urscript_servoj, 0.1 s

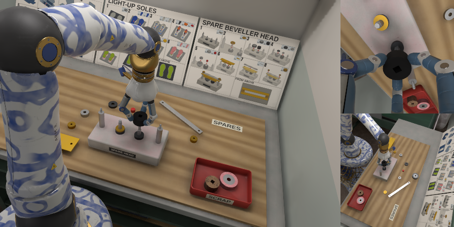R joints -31 8 -46 112 7 62 43, 427 -69 149, 0 0 -100, 49 -87 0, 38, tips 0 -27 146, 23 13 146, -24 14 146. Torso joints 487. Base. Camera -146 -237 721, 73 10 -67, 25 -96 13
servoj([-0.5494, 0.1368, -0.7978, 1.9583, 0.1154, 1.0870, 0.7583])
rq_move(187)
set_thumb([0.000, -0.027, 0.146])
set_index([0.023, 0.013, 0.146])
set_middle([-0.024, 0.014, 0.146])
set_torso([0.487])
set_base([0.000, 0.000, 0.0000])

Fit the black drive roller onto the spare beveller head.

servoj([-0.5345, 0.1640, -0.7916, 1.9867, 0.1401, 1.0407, 0.7335])
rq_move(214)
set_thumb([0.000, -0.008, 0.138])
set_index([-0.001, -0.002, 0.133])
set_middle([-0.001, 0.001, 0.134])
set_base([0.000, 0.000, 0.0002])
